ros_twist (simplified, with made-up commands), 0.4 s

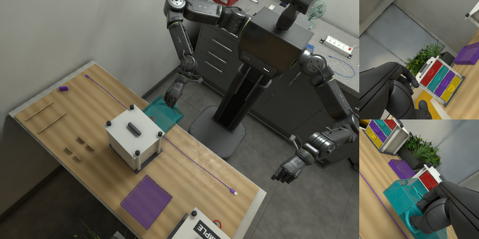R 554 -192 166, 27 0 -96, 94 23 27, 4, tips 14 30 104, 16 47 106, 2 45 104, -10 43 101, -24 44 92. L 602 326 257, 51 -3 -86, -81 32 -49, 15, tips 14 -20 90, 14 -59 92, 6 -36 62, -8 -34 55, -18 -32 50. Base. Camera 1060 100 1010, -47 -22 -85, -61 78 14

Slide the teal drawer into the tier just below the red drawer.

right_twist: {linear: {x: 0.007, y: 0.000, z: -0.016}, angular: {x: 0.01, y: -0.09, z: 0.00}}
right_gripper: {position: 0.000}
right_thumb: {thumb_x: -0.003, thumb_y: 0.001, thumb_z: 0.001}
right_index: {index_x: 0.000, index_y: 0.000, index_z: 0.000}
right_middle: {middle_x: 0.001, middle_y: 0.013, middle_z: 0.008}
right_ring: {ring_x: 0.000, ring_y: 0.000, ring_z: 0.000}
right_little: {little_x: 0.000, little_y: 0.000, little_z: 0.000}
left_twist: {linear: {x: 0.000, y: 0.000, z: 0.000}, angular: {x: 0.00, y: 0.00, z: 0.00}}
left_gripper: {position: 0.016}
left_thumb: {thumb_x: 0.000, thumb_y: 0.000, thumb_z: 0.000}
left_index: {index_x: 0.000, index_y: 0.000, index_z: 0.000}
left_middle: {middle_x: 0.000, middle_y: 0.000, middle_z: 0.000}
left_ring: {ring_x: 0.000, ring_y: 0.000, ring_z: 0.000}
left_little: {little_x: 0.000, little_y: 0.000, little_z: 0.000}
cmd_vel: {linear: {x: 0.000, y: 0.000}, angular: {z: 0.000}}
